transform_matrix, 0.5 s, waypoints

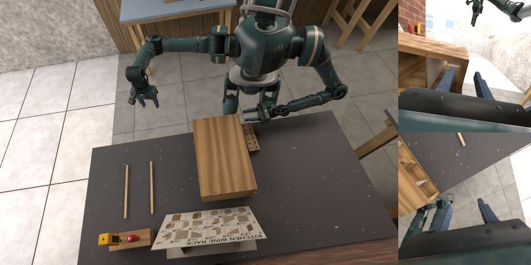R 378 -521 311, 0 1 -100, -1 -100 -1, 59. L 283 -42 127, 24 -97 1, -97 -24 0, 45. Base. Camera 935 -142 1105, -47 -13 -87, -13 99 -8
right matrix: 1.000 -0.010 0.002 0.378 -0.010 -1.000 0.011 -0.521 0.002 -0.011 -1.000 0.311; gripper: 0.059
left matrix: -0.002 -0.970 0.245 0.283 0.005 -0.245 -0.970 -0.042 1.000 -0.001 0.006 0.127; gripper: 0.045
base: 0.000 0.000 0.000

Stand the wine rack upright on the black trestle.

right matrix: 1.000 -0.009 0.004 0.378 -0.009 -1.000 0.012 -0.521 0.003 -0.012 -1.000 0.311
left matrix: 0.003 -0.970 0.245 0.302 0.012 -0.245 -0.969 -0.112 1.000 0.006 0.011 0.110
